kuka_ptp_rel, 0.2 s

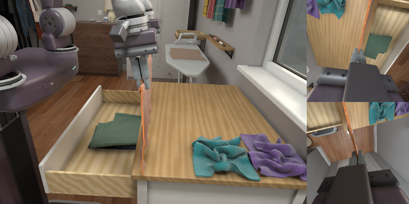R joints 0 10 10 115 0 34 -90, 430 -189 496, 18 0 -98, 98 -1 18, 7. L joints -5 -4 36 99 0 39 -85, 428 154 492, 17 -2 -99, -99 0 -17, 3. Torso joints 827. Base. Camera 471 -676 680, -3 90 -43, 100 5 3

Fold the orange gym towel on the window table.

R: PTP_REL {A1 -0.01, A2 0.08, A3 -0.01, A4 -0.08, A5 -0.01, A6 0.03, A7 0.02}
R: GRIP(6.5)
L: PTP_REL {A1 0.02, A2 0.09, A3 -0.01, A4 -0.08, A5 0.01, A6 0.02, A7 -0.03}
L: GRIP(0.0)
